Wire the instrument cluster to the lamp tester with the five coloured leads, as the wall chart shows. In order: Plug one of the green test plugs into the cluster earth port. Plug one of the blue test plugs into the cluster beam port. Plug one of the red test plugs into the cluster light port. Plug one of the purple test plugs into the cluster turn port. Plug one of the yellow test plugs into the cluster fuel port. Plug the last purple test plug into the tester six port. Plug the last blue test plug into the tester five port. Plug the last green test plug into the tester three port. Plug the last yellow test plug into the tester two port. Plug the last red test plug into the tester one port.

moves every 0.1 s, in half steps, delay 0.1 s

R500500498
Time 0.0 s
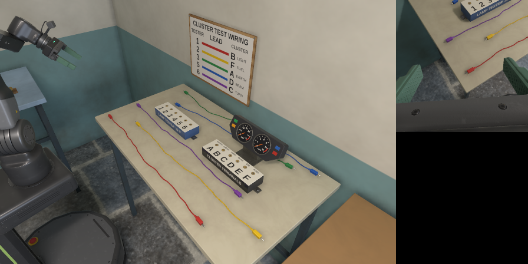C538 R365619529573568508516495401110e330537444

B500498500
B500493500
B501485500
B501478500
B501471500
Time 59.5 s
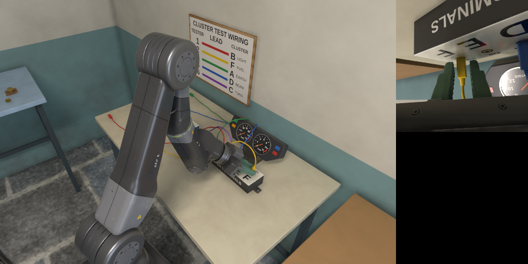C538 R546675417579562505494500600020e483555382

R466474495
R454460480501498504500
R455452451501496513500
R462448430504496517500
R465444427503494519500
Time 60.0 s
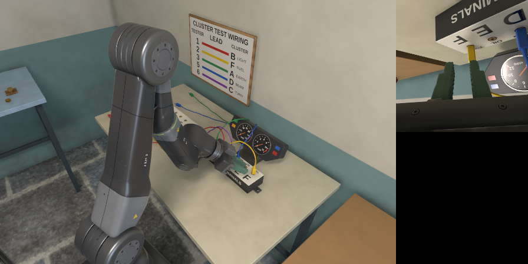C538 R536666410574566507492499600020e474548373

R464438437501494519500
R463432451501496519500
R462432463501496519500
R460432469504494517500
R460434471502494517500
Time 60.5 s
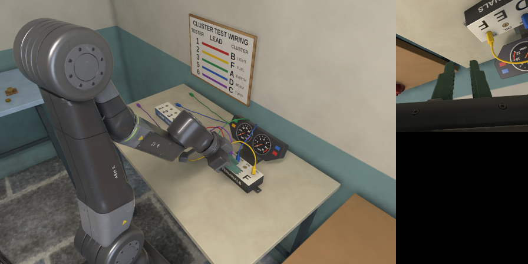C538 R526648395561578513487494599020e452537343

R462436472502496517500
R468450479501496513500
R484474490500498506500
hold
hold
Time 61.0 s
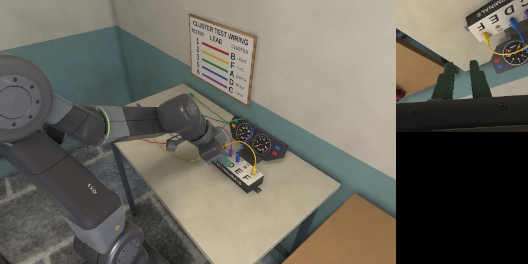C538 R519635390552584517484490598020e438538321

hold
hold
hold
R501500502
hold
hold
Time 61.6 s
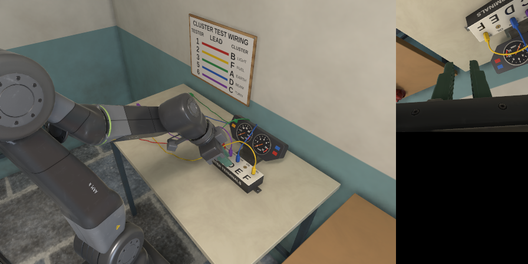C538 R519636390552584517484490598020e438538322

hold
B500501500
B501505500
B502512500
B504520500
R497500503 B505527500
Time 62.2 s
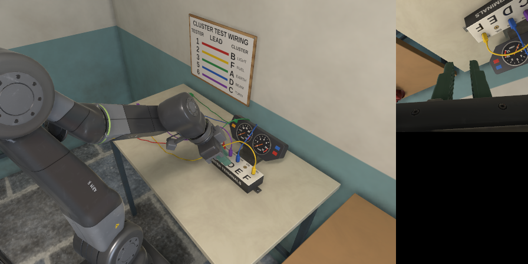C538 R518636392552584517484490598020e437538324

B506534500
B507540500
B508545500
B509550500
B509555500
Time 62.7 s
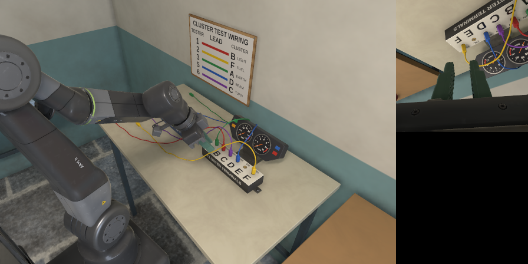C538 R505636408552584517484490598020e425538340

B510560500
B511563500
B512566500
B512568500
B512569500
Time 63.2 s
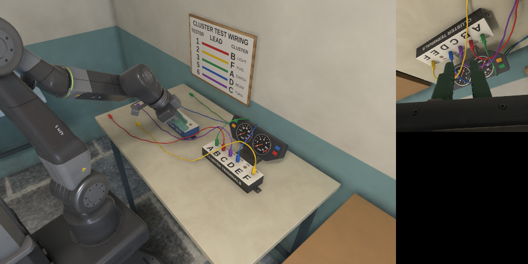C538 R485636435552584517484490598020e404538367

B512569500
B512569500
B512568500
B512567500
B511564500
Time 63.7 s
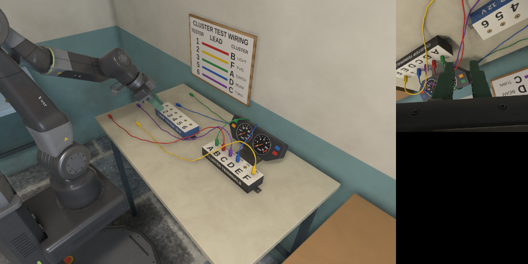C538 R461636466552584517484490598020e380538398

B510561500
B510557500
B510553500
B509547500
B507542500
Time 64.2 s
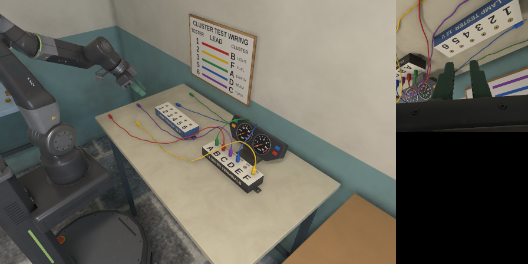C538 R440636493552584517484490598020e360538424

R502500499500500502500 B506536500
R500500498 B505530500
B504523500
B503515500
B501508500
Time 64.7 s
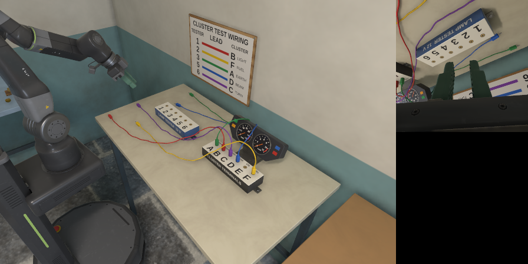C538 R429636508552584516484491598020e348538440

hold
hold
hold
hold
hold
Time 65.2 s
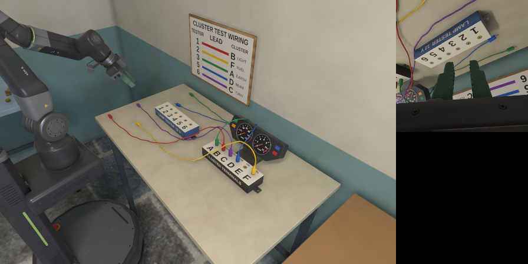C538 R428636509551584517484490598020e347538441

R498516516511510515500
R495536534521520530500
R496548547526526542500
R493554552529532549500
R492556554527536554500
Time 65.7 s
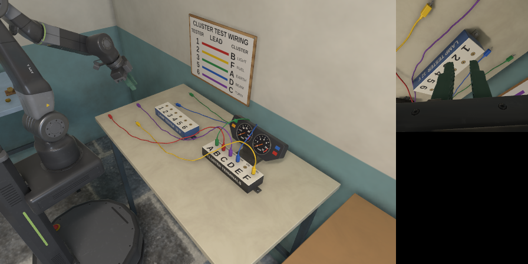C538 R427644517533591524505473596020e352537449

R492556554525536556500
R492556554523536557500
R491556553518536560500
R491556553513536561500
R493556552511534561500
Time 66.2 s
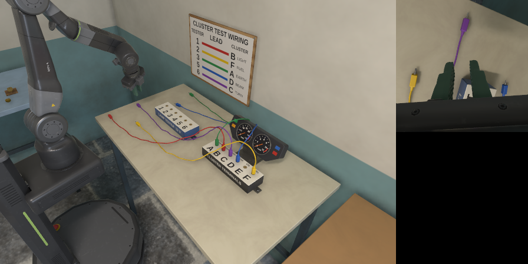C538 R425660532493592538553471580020e371539471

R491558545509534562500
R490560539506530559500
R491558529502518540500
R492550516500508516500
R492526506501504504500
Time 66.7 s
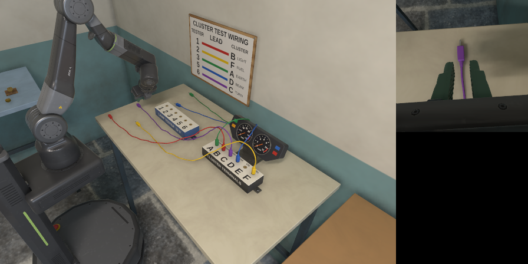C538 R423676543463579549579499562020e396552488

R494506500
R499500498500500500500
hold
R498502501
R489512510
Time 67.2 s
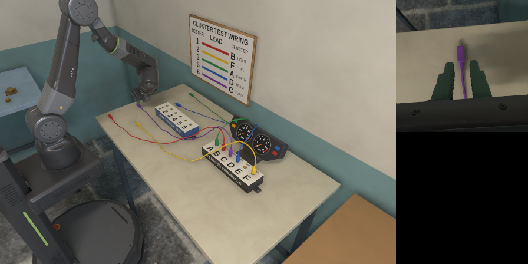C538 R422679543462578549579500561020e399554490

R481526518500498500500
R481530520
R483526516
R486522513
R489520512
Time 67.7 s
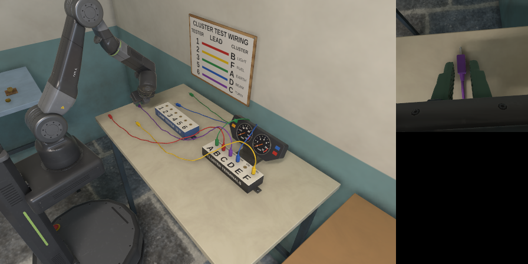C538 R418685548462579549579500562020e401557496

R492512506
hold
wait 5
R499498498
hold
hold
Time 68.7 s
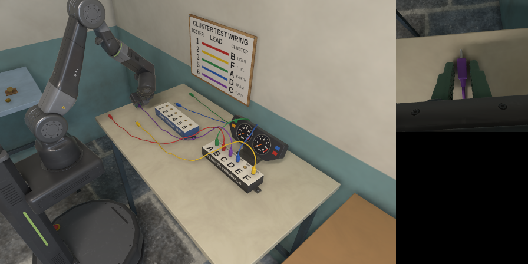C538 R417688549462578549579500561020e401558498

hold
R498498500500500500480
hold
hold
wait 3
R499482498501496494500
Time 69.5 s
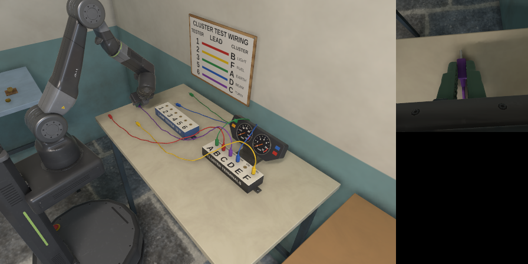C538 R417688549462578549579500561011e401558498

R501452496506490483500
R512430486512482468500
R533422469516472454500
R556434450516466446500
R572458436514464444500
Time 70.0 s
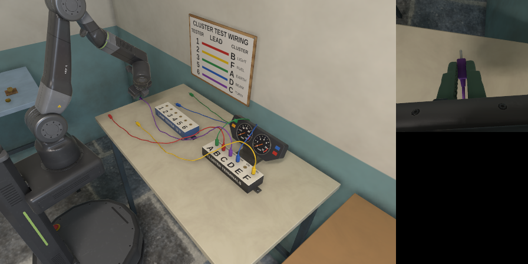C538 R422672544476582551563473573011e391549488

R582474430511464441500
R585480427509464440500
R585480427505464439500
R585480427503464439500
R582480428499464438500
